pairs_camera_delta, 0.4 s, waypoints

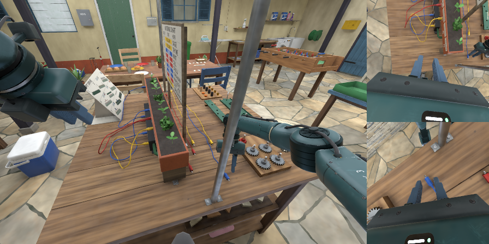R 194 203 623, -6 99 9, -99 -7 10, 30. L -222 -8 305, 0 41 91, 100 0 0, 25. Base. Head 0 35. Camera 578, 0 -82 -58

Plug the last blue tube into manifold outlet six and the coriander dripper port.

R: position x=-1 y=+28 z=+20 rotation rx=-0.2 ry=+0.4 rz=-0.5 | L: position x=+0 y=+0 z=+0 | base forward=+0 left=+0 turn_left=+0.0
